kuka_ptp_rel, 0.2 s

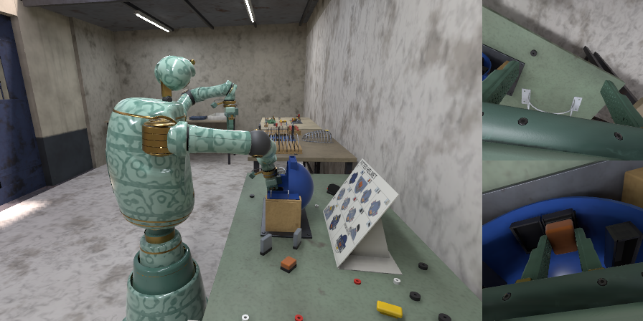R joints 93 1 -113 75 -124 77 -105, 522 29 830, 22 -1 -98, 26 97 4, 33. L joints 162 72 -132 125 155 -118 88, 354 338 1115, 0 0 -100, 0 100 0, 110. Torso joints 306. Base. Camera 195 -1097 1327, 14 96 -26, 99 -15 -2

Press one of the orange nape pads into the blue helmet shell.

R: PTP_REL {A1 -0.91, A2 -0.42, A3 -0.25, A4 -1.32, A5 -0.06, A6 -0.65, A7 -0.33}
R: GRIP(0.0)
L: PTP_REL {A1 -0.27, A2 -0.14, A3 0.03, A4 -0.28, A5 -0.15, A6 0.16, A7 -0.27}
